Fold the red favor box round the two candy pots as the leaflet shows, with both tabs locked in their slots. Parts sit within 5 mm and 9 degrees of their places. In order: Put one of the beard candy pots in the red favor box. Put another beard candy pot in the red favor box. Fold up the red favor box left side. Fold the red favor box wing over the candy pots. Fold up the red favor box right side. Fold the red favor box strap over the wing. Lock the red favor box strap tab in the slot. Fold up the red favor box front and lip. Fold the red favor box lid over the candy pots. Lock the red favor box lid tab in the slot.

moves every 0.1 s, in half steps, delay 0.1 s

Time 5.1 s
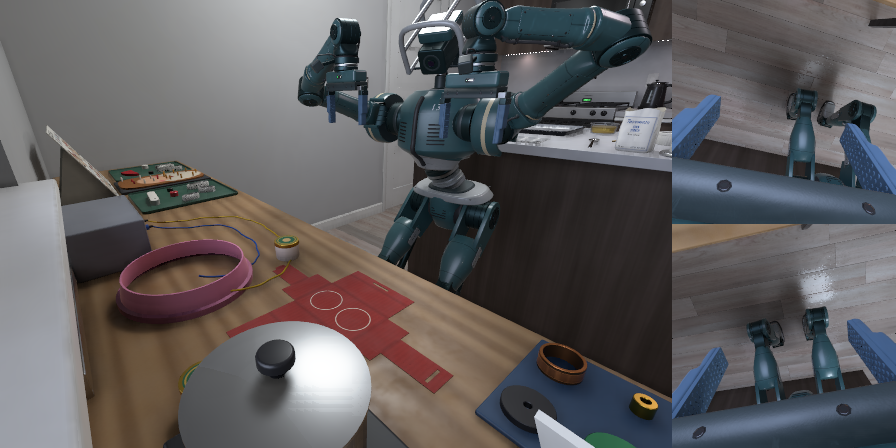C522 R506525486501600500434500575110e478503548 L568529430499600501434499575110e643483439

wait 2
L502498499500498500500
L503496498500496503500
L505496493499492506500
L507494492501490507500e518502506
L508492491502488509500e520502509
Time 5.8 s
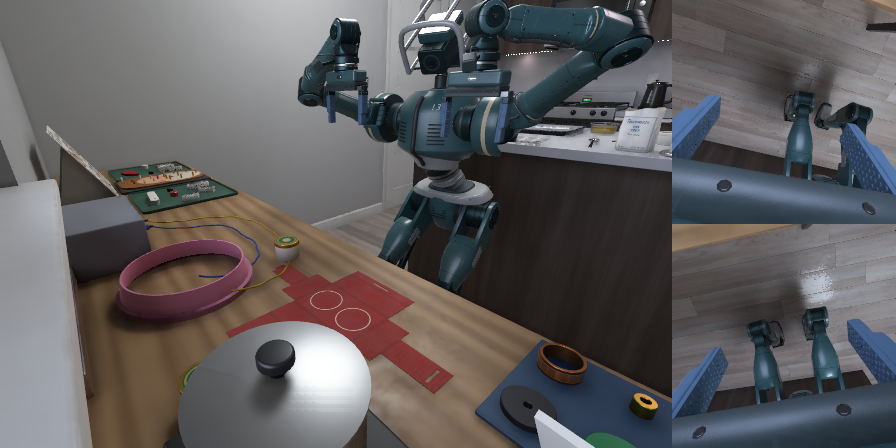C522 R506525486501600500434500575110e478503548 L569529429497600500431498573110e645484439

L510490490500486510500e525506509
L513488487501482512500e529508508
L514488486501480514500e533510510
L514488486502478516500e536514510
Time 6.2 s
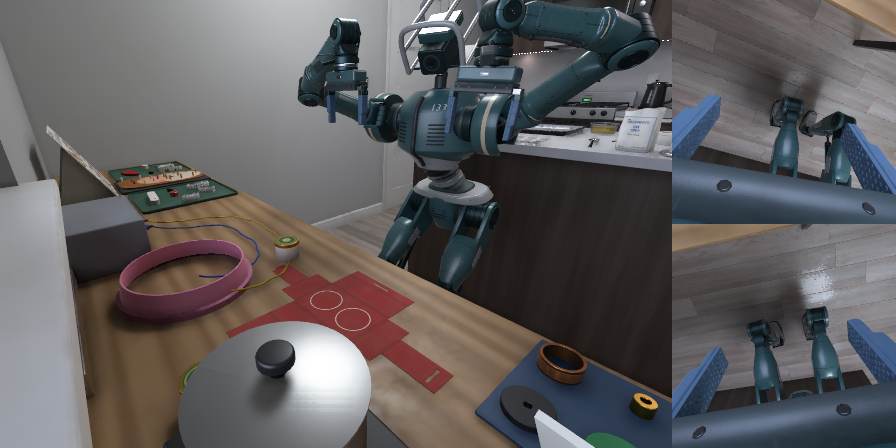C522 R506525486501600500434500575110e478503548 L571527427490599501424492565110e650485441

L514486486504478518500e536518510
L514486486506476521500e539522510
L513486484507476522500e540526509
L513486484509474524500e540530509
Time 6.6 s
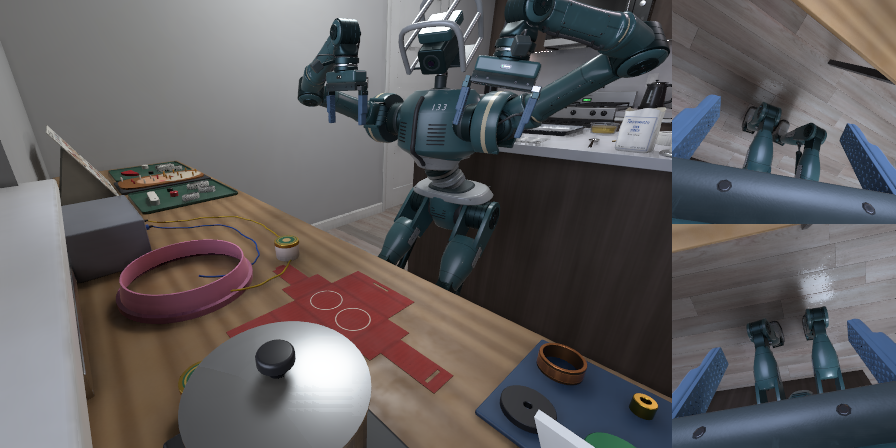C522 R506525486501600500434500575110e478503548 L574523423476597501416479550110e658489443

L510486487510474525500e537534509
L509486488511474527500e536538507
L506486488514476527500e532540505
L501486492517476528500e530546502
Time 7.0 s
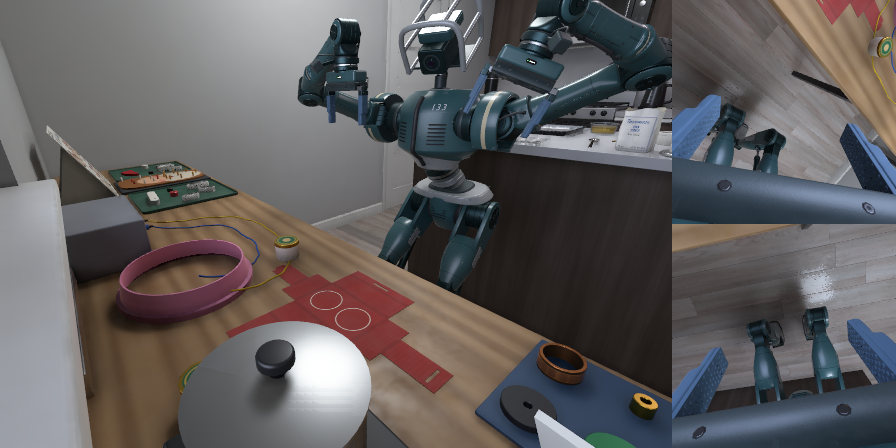C522 R506525486501600500434500575110e478503548 L577520420457590501414459530110e667497445

L497486492518478529500e524550499
L491484495519480531500e519552495
L486482498521482529500e514552492
L480482503524486530500e509554488
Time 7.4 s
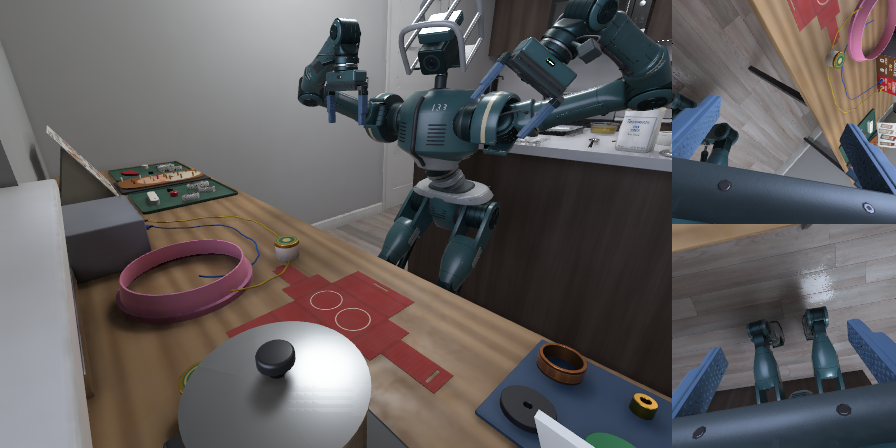C522 R506525486501600500434500575110e478503548 L577517418437578504423437509110e672507445

L474480505524488530500e500552484
L469474509525490529500e494546482
L464470516527494527500e487546477
L459470522527498525500e478544472
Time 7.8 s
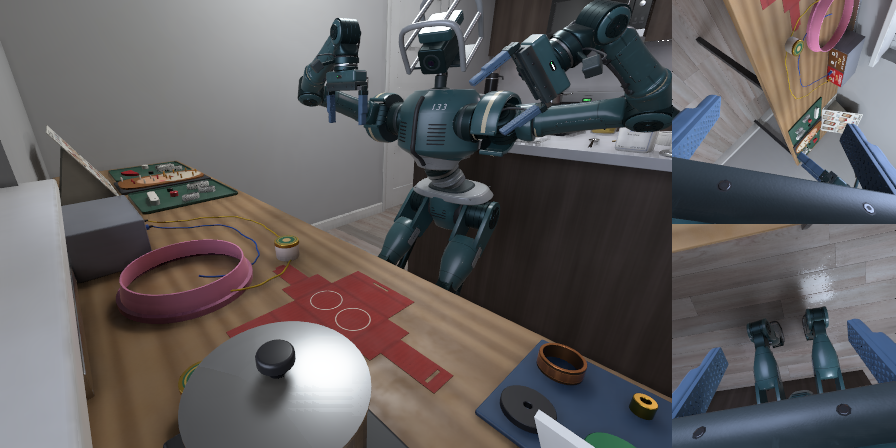C522 R506525486501600500434500575110e478503548 L572512419421560510439422488110e673518442

L454478532530506519500
L446494545534516511500e452538459
Re500496503 L441506554532524502500e440530456
L442514559522530495500e434518455
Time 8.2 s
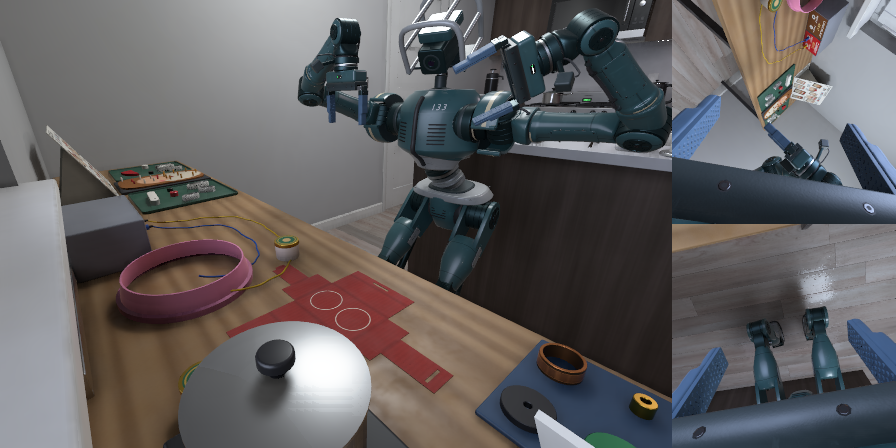C522 R506525486501600500434500575110e478503548 L562508426414544526449419471110e665528434

Re501500502 L441518564513534490500e424504455
Re501498502 L447528552494534487500e432488465
Re501498502 L462538535477532487500e441480473
Re500506497 L470544524467532488500e449474477
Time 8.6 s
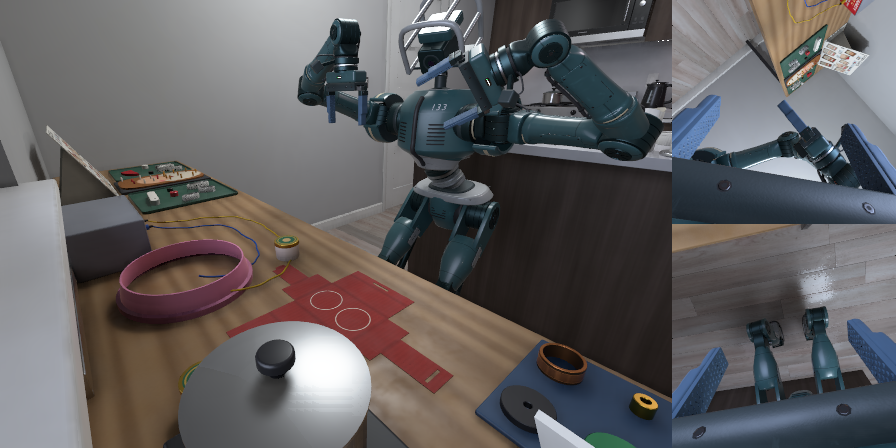C522 R506525486501600500434500575110e478503549 L549512438426547549438425478110e650529425

L476546519463532486500e453464486
L480542513463532486500e456462489
L486538508463530486500e457456493
L491536502464528483500e462456497
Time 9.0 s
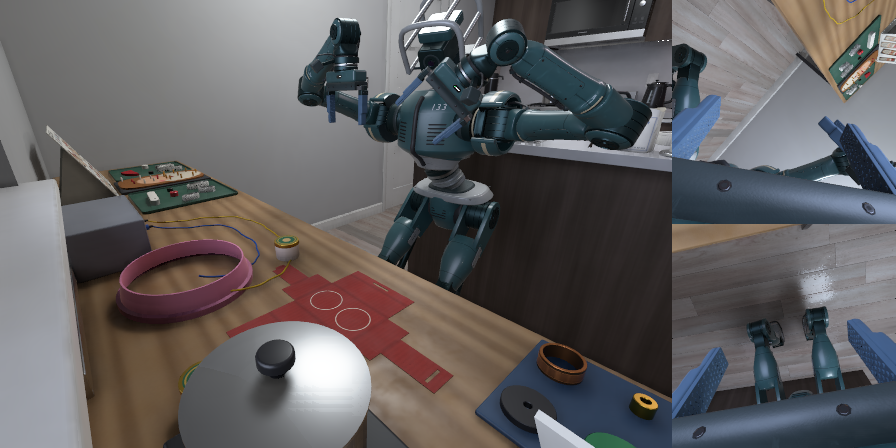C522 R506525486501600500434500575110e478503548 L543522443444566550430430514110e639522422

L496530498465526482500e466450502
L501524492465524482500e471450505
L506520488468522482500e473450508
L509516483470520481500e477452510
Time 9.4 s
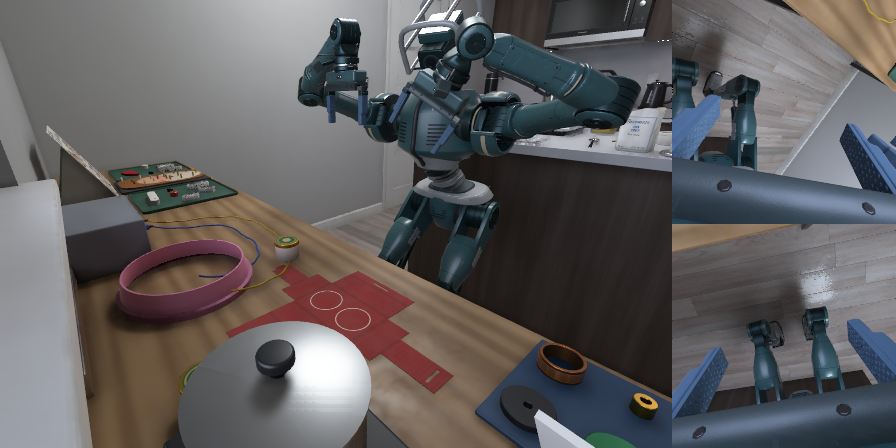C522 R506525486501600500434500575110e478503548 L542529442464585539428448545110e631511422

L511510479471516482500e481454512
L513506477472514484500e486456514
L516502475475512484500e488456517
L517498474478510485500e491460517
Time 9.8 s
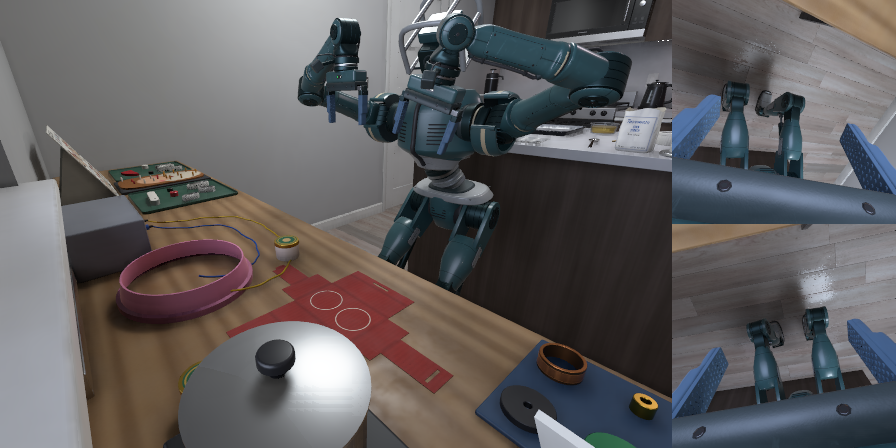C522 R506525486501600500434500575110e478503548 L544531438480595523430470564110e627501425

L517496476480508485500e490464516
L517494479483506485500e491468515
L515494480484506487500e496472514
L514494482487504490500e497478512
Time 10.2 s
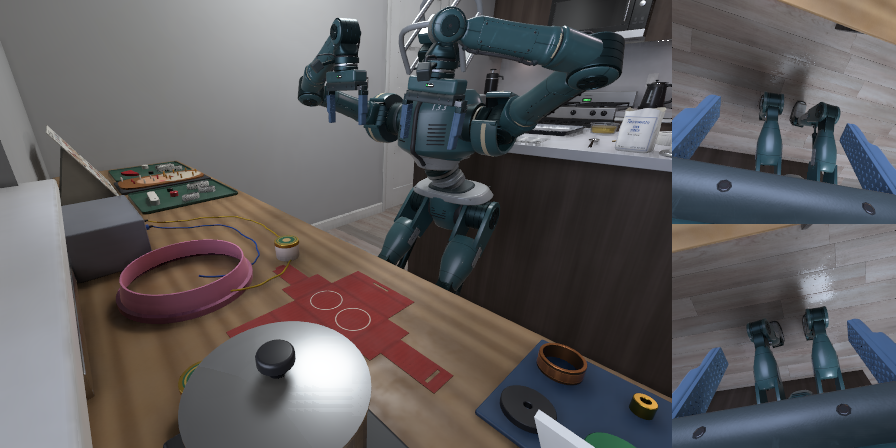C522 R506525486501600500434500575110e478503548 L548531433493599509432488572110e625493428

L512494486489502493500e499482511
L509494488492502493500e499486508
L505496493e498492504
L503498498
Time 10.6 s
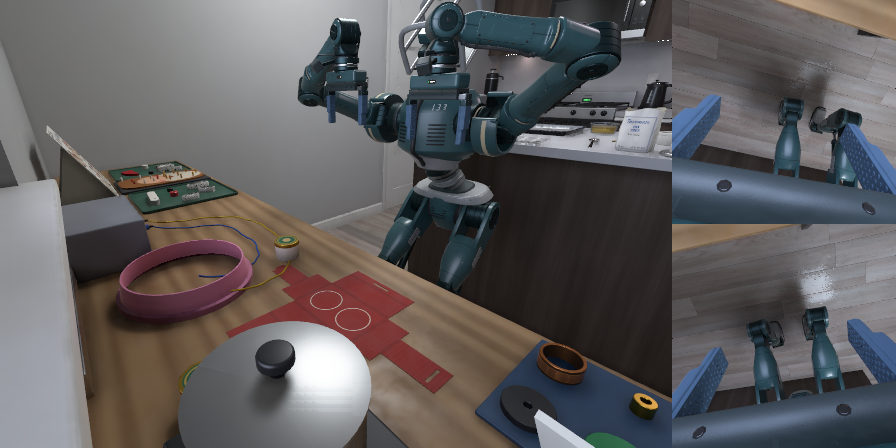C522 R506525486501600500434500575110e478503548 L551530430499600501433499575110e625489430

L502500499499500498500
hold
hold
L500500500
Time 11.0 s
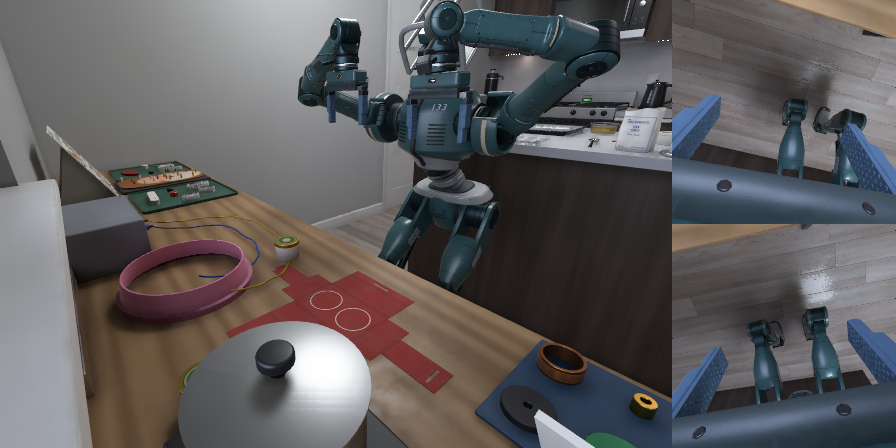C522 R506525486501600500434500575110e478503548 L551529430500600500434500575110e624489431

R500498500 L500496500
R500486500e500486500 L500486500e503486500
R500470500e500470500 L500470500e503468500
R500456500e502458499 L500456500e500458500
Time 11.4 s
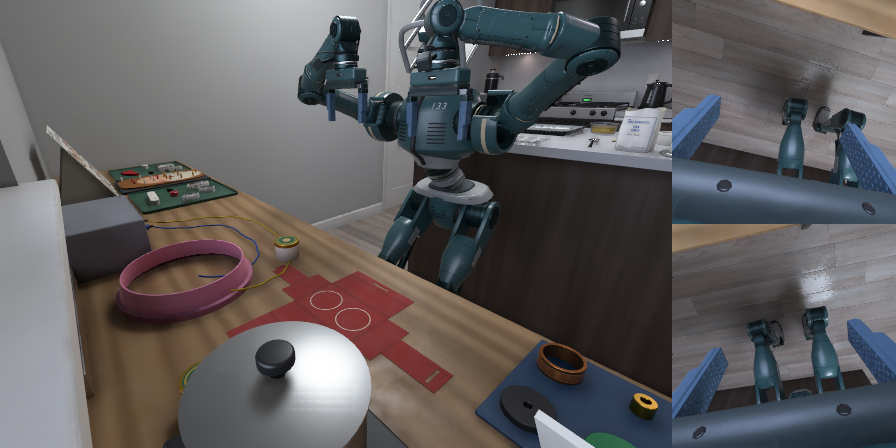C522 R506522486501600500434500575110e478502548 L551527430500600500434500575110e624487431

R500448500e503454498 L500448500e498456501
R500450500e502454499 L500452500e500458500
R500456500e500456500 L500458500e500458500
R500462500e498460501 L500462500e502458499
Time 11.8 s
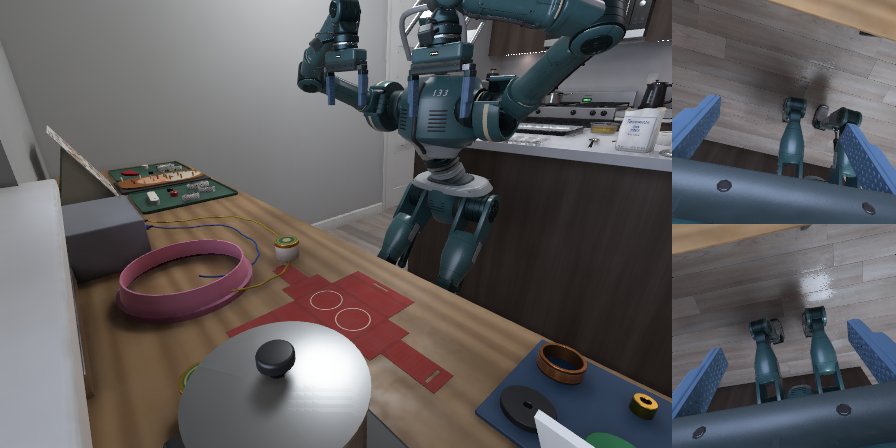C522 R506511486501600500434500575110e479492548 L551516430500600500434500575110e624478431

R500470500e497464502 L500468500e503460498
R500484500e497478502 L500484500e503476498
hold
hold
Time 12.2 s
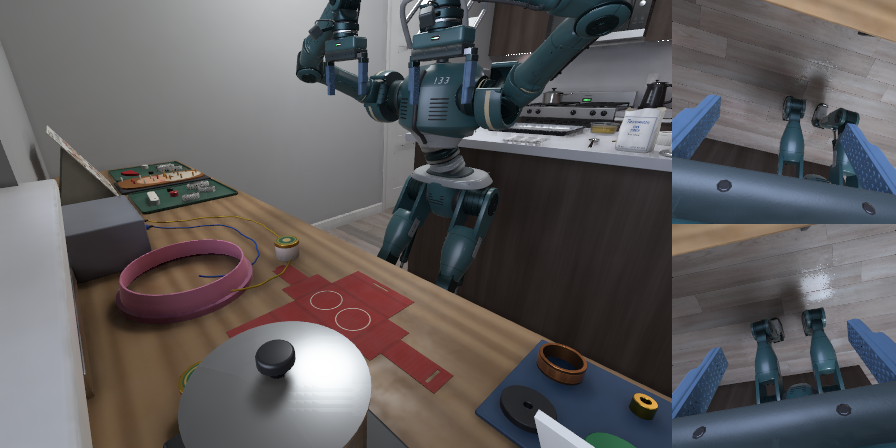C522 R506506486501600500434500575110e478485548 L551511430500600500434500575110e624470431

hold
hold
hold
B502502500
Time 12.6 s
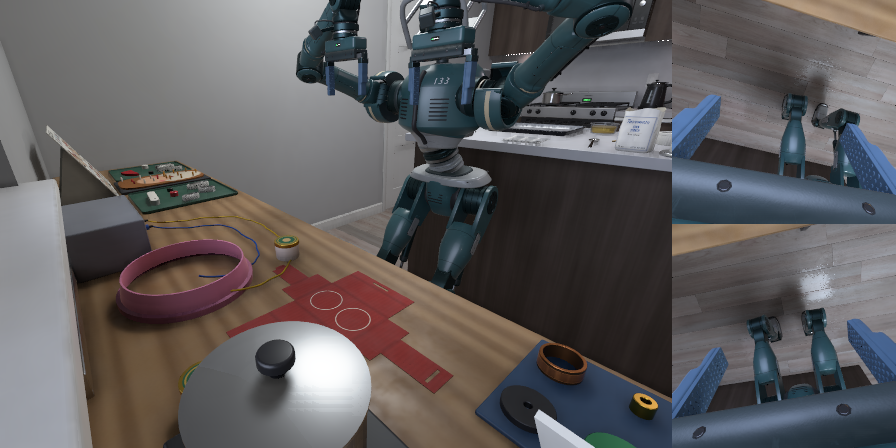C522 R506506486501600500434500575110e478485548 L551511430500600500434500575110e624470431

B505505500
B509509500
B513513500
B517516500
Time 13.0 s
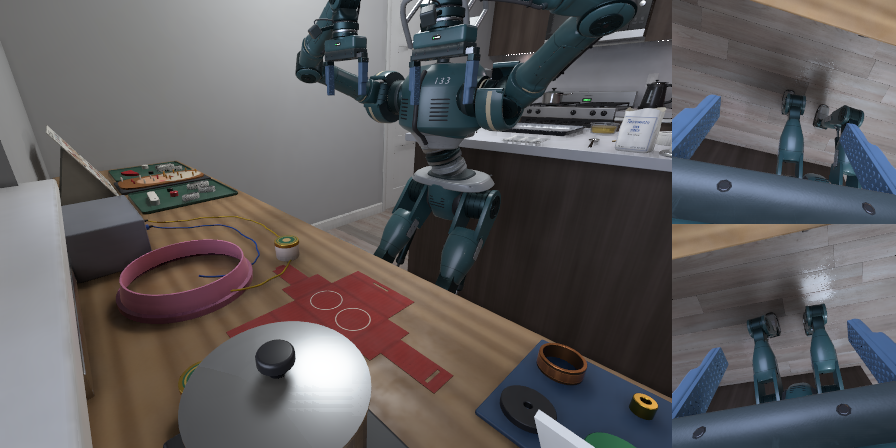C522 R506506483501600500434501575110e478485545 L551511426500600500434500575110e624470428

B520520500
B524523500
B527527499
B530529499
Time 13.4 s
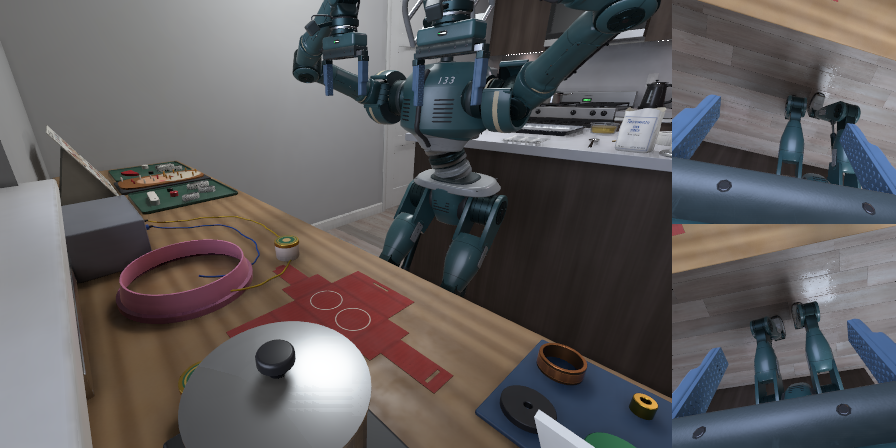C522 R505506469501600500434500575110e477485533 L550511413500600500434500575110e623470416

B532531500
B534533500
B536536500
B537537500
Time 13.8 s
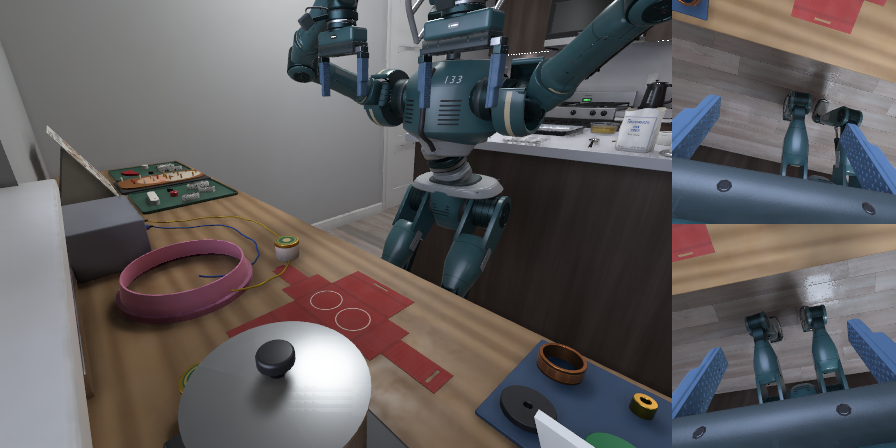C522 R503506449501600500434500575110e476485514 L548511392500600500434500575110e622470396

B538537500
B538537499
B538538499
B538538500
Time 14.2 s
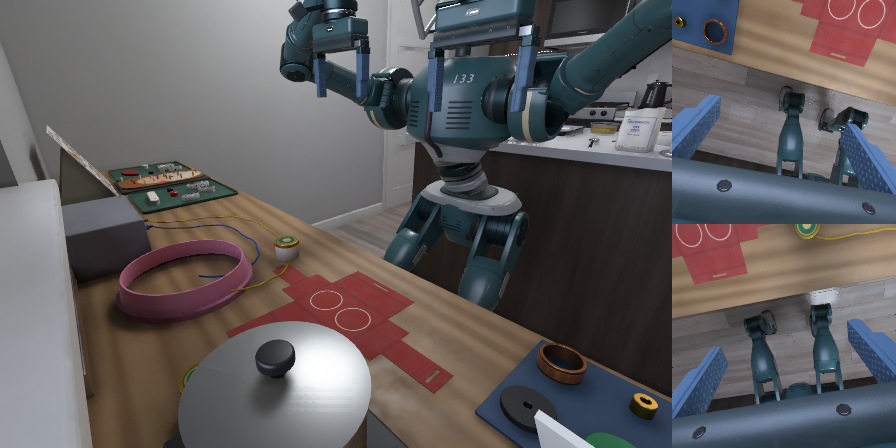C522 R501506426501600500434500575110e474485491 L546511369500600500434500575110e620470373

B537537500
B535535500
B534533500
R501500502 B532531500
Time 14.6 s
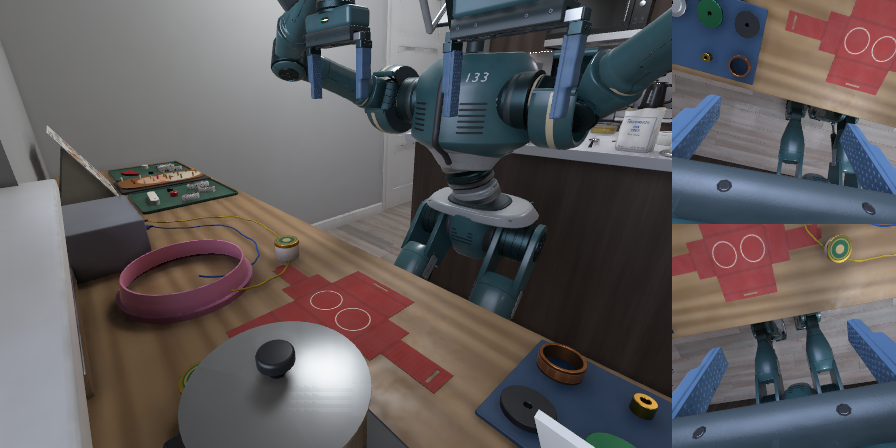C522 R500506403501600500434500575110e472485468 L545511346500600500434500575110e618470350

B530529499
B527526499
B523523500
B520519500
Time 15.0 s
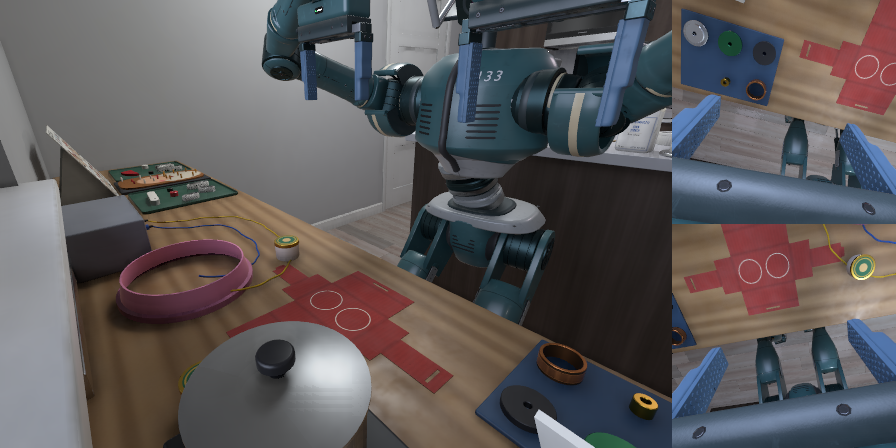C522 R499506385501600500434500575110e471485449 L543511328500600500434500575110e617470331

B516516500
B513513500
B509509500
B505505500
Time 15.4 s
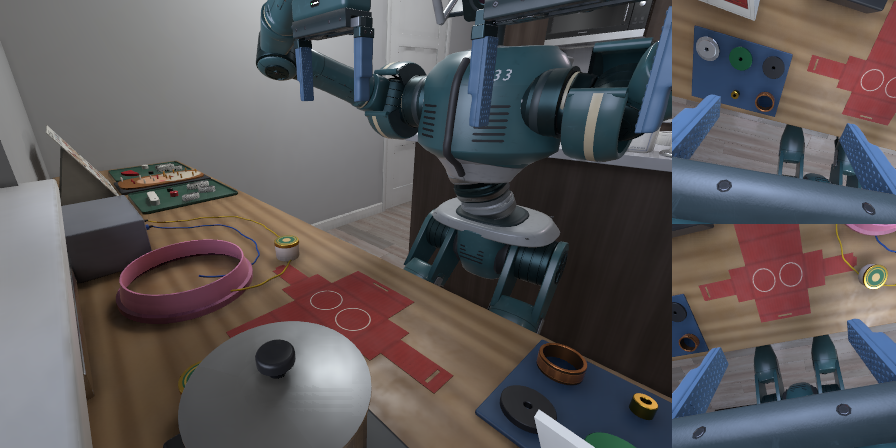C522 R498506376501600500434500575110e470485439 L542511319500600500434500575110e616470321

hold
hold
hold
hold
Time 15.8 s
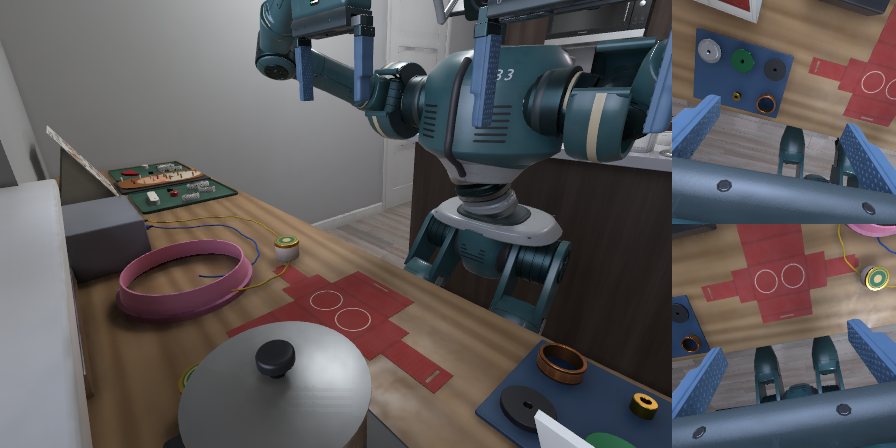C522 R498506375501600500434500575110e470485437 L542511318500600500434500575110e616470319

E499500
E484505
E458513
E434521
E425524
E439519
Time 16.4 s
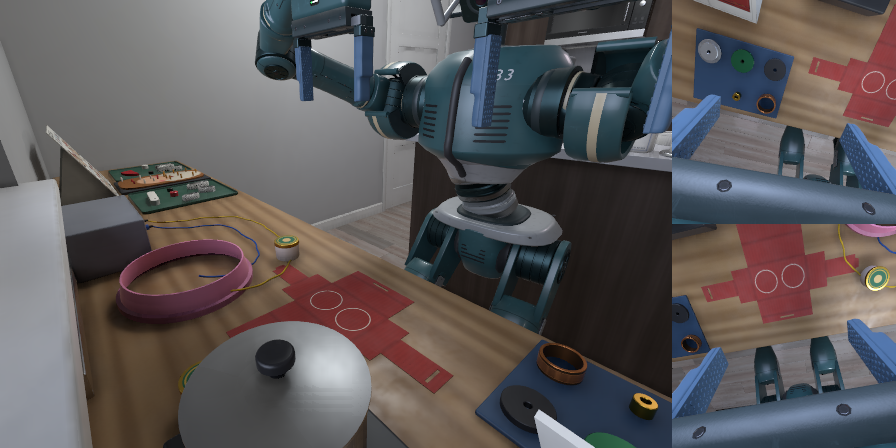C522 R498506375501600500434500575110e470485437 L542511318500600500434500575110e616470319

hold
hold
hold
hold
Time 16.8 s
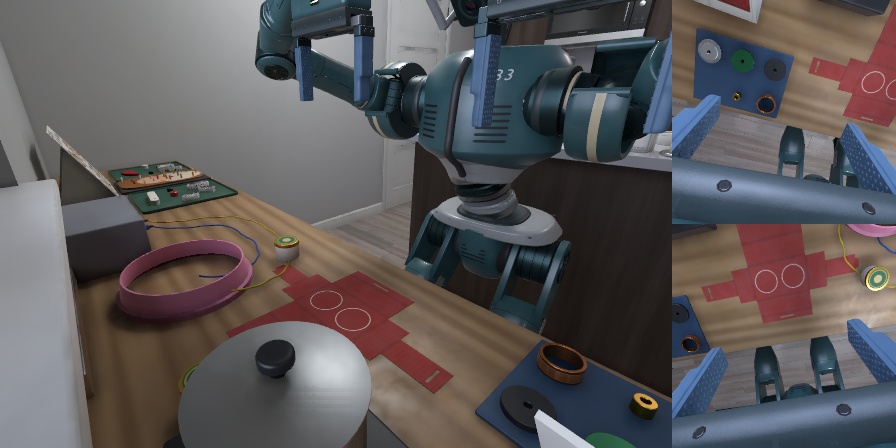C522 R498506375501600500434500575110e470485437 L542511318500600500434500575110e616470319

hold
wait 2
R484538526500524500500e481498542 L478538524500500500497
R470576550500548500495e467494585 L457574549500500500488
R462588563500558500500e469492598 L446586558
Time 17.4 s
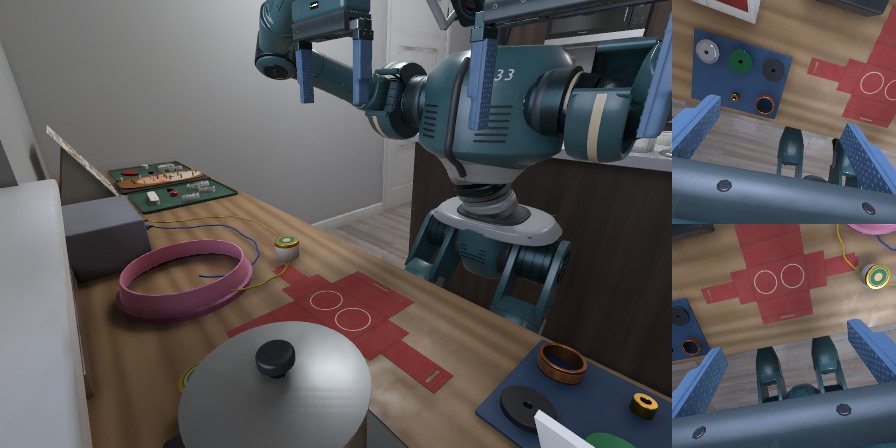C522 R497510377500600500440500580110e468485441 L541514320500600500434500575108e614470319

R464586563500558500492e473508587 L446586558499498502490
R467586559500556500500e474528578 L450586556
R465588558501556498496 L450588556501500503491
R464586560500558500500 L447586557
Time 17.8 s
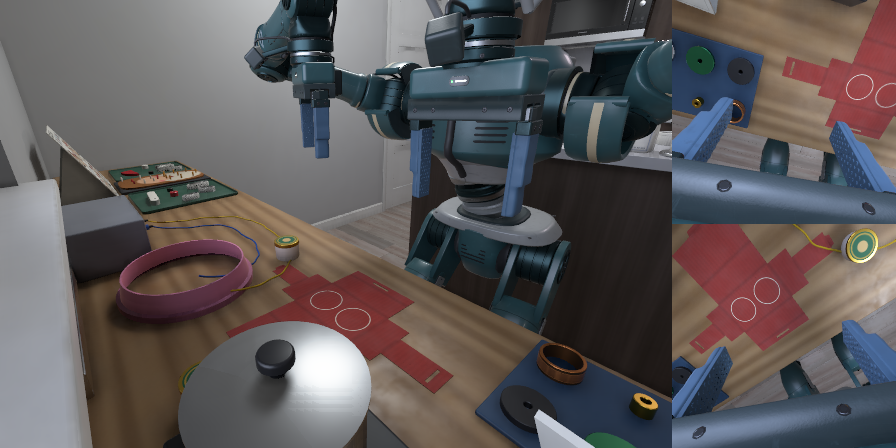C522 R489529390500600500480500598102e462487460 L529533333501600499433501574089e602472318

R464586560500558500497 L449586558500498500491e421516511
R465586558500556500500 L449584558e417518518
R466586559500556500496 L447586557501500503491e418526520
R465586561500556500500 L448586555501500503500
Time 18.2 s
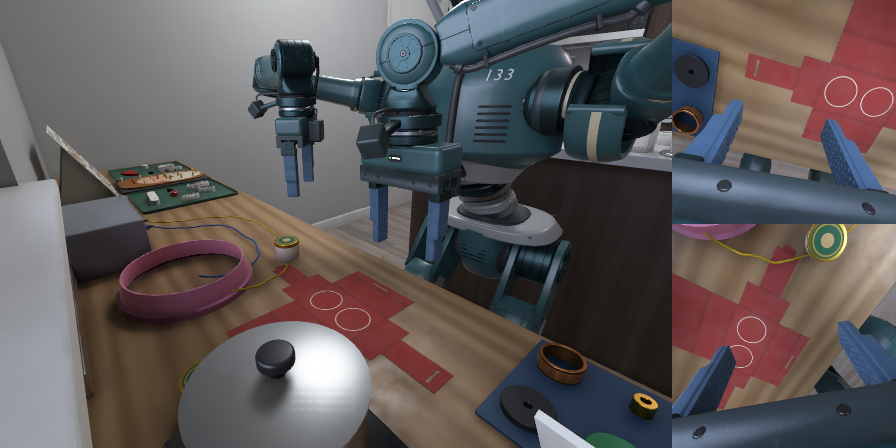C522 R481548403500600500523500597095e459496476 L517552346501600499432501573071e584476320

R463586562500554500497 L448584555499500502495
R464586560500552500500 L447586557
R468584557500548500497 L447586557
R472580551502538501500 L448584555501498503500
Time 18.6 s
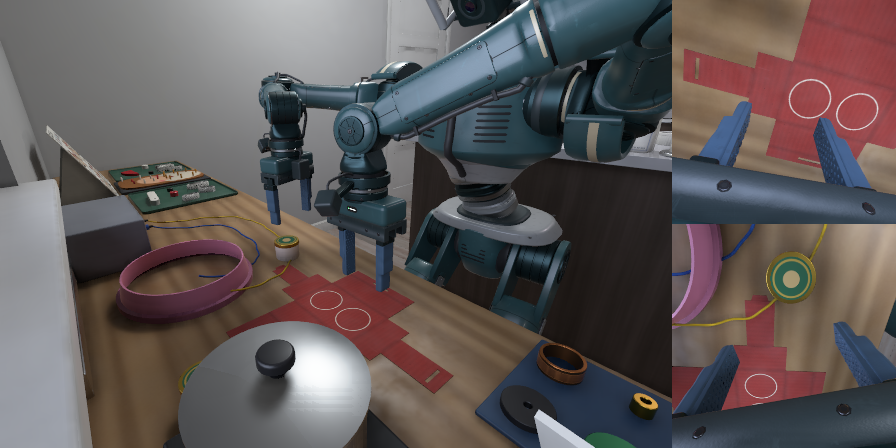C522 R472568417500600500561500579088e460506491 L506572358501600499432501573058e566485326

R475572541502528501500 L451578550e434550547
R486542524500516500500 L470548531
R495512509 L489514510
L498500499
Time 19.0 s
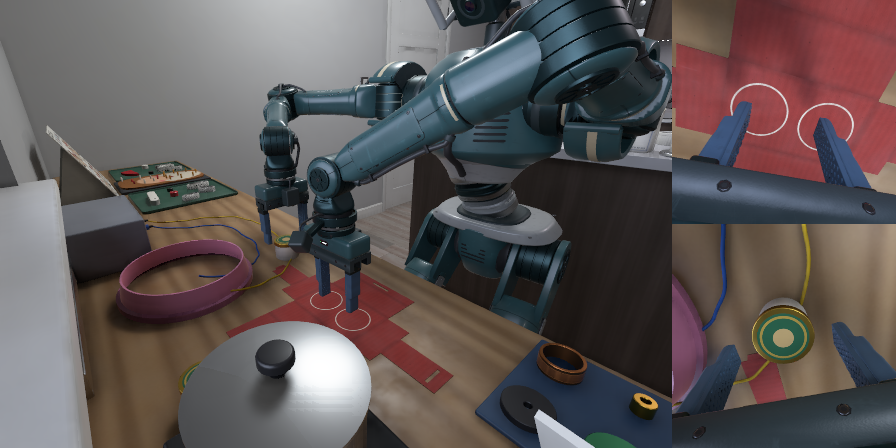C522 R467582426500600500577500563085e463511499 L497587369501600499431501573058e552495335

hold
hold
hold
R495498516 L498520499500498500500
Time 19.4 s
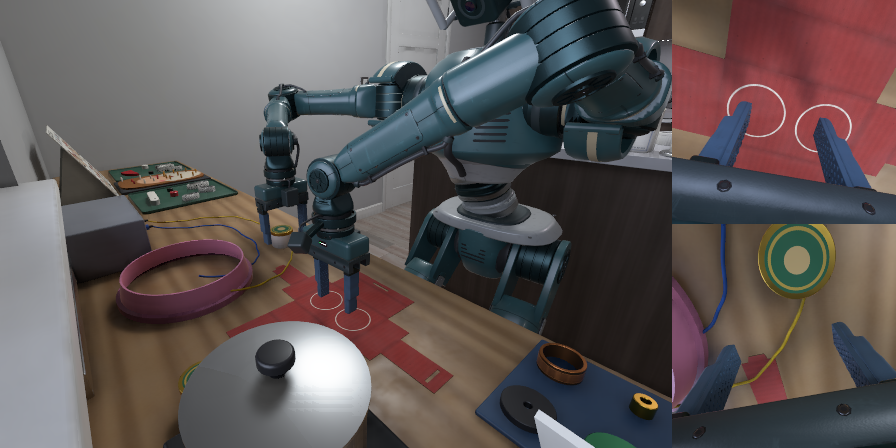C522 R467582426500600500577500563085e463511499 L496588369500600500431500573058e552496335

R488496535 L497540498500496500500
R486496543 L497538501
R487494541 L499526502500498500500
R485494540 L500514500
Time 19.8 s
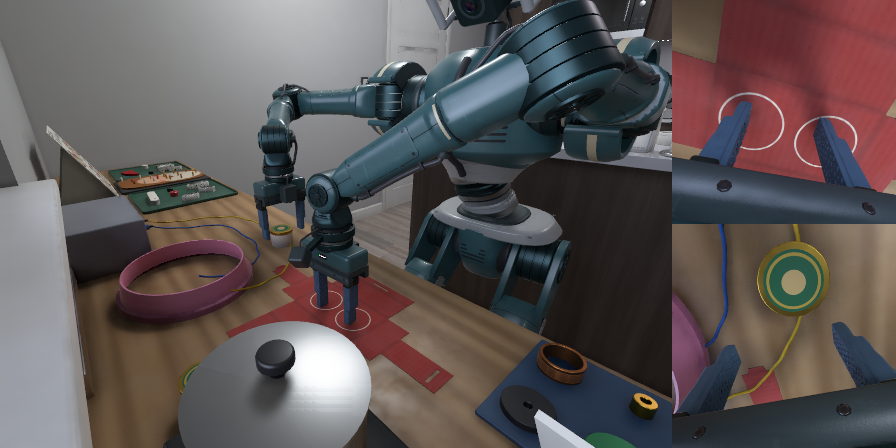C522 R465582432500600500577500563085e466511506 L496594369500600500430500571058e551500336

R484496537 L500512500500500500500
R491500523 L506512509501504498500
R498500508 L513512517499508497500
L518512525499510497500
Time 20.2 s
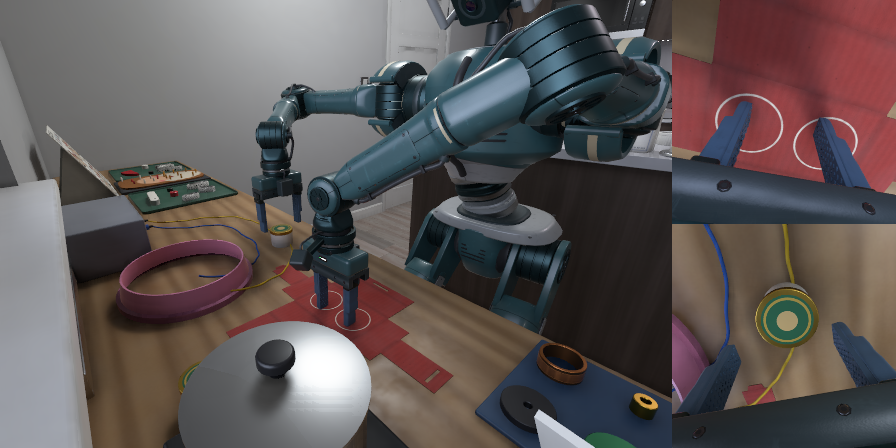C522 R463581439500600500577500563085e470511513 L496594369499600501430499572058e551500335

L520512529499512497500
L523512528499512497500
L519512526498512496500
L521512527498512496500
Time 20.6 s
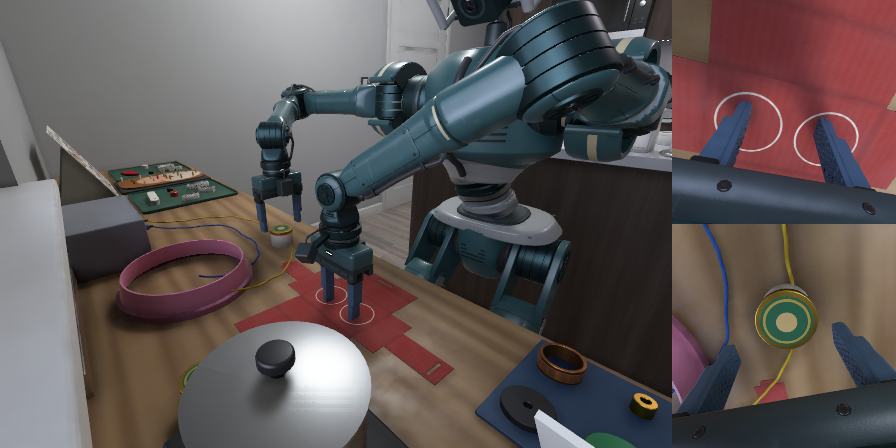C522 R463581439500600500577500563085e470511513 L498594374498600501436498576058e551499336

L518506525499510497500
L514480515
L503452502498500496500
L498456496
